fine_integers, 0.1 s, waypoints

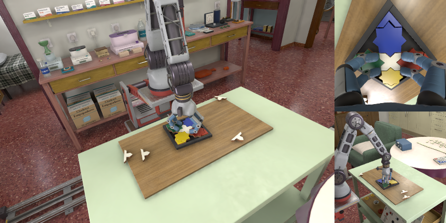R 700 -93 27, 0 0 -100, 78 62 0, 44, tips 18 -30 131, 18 30 131, -18 29 130, -18 -30 131. Base. Camera 1244 -395 557, -76 32 -57, 46 88 -12
69971,-9290,2725,13624,28277,4,4402,1842,-3022,13086,1842,2980,13073,-1842,2947,13044,-1842,-2968,13074,0,0,0

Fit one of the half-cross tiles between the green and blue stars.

70064,-9113,3525,13571,28322,-47,4444,1842,-2882,13087,1842,2953,13071,-1842,2955,13044,-1842,-2976,13070,0,-1,0
